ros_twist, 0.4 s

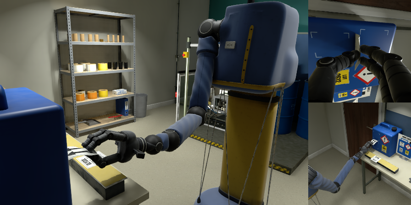R 1089 -1 174, 97 -4 24, -24 1 97, 0, tips 0 -10 176, 15 9 178, -15 8 178. Base. Camera 1397 572 482, -69 -68 -25, -71 71 1

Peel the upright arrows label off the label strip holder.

twist: {linear: {x: 0.029, y: 0.000, z: -0.088}, angular: {x: 0.01, y: 0.48, z: 0.02}}
gripper: {position: 0.000}
thumb: {thumb_x: 0.000, thumb_y: 0.000, thumb_z: 0.000}
index: {index_x: 0.000, index_y: 0.003, index_z: 0.002}
middle: {middle_x: 0.000, middle_y: 0.005, middle_z: 0.003}
cmd_vel: {linear: {x: 0.000, y: 0.000}, angular: {z: 0.000}}
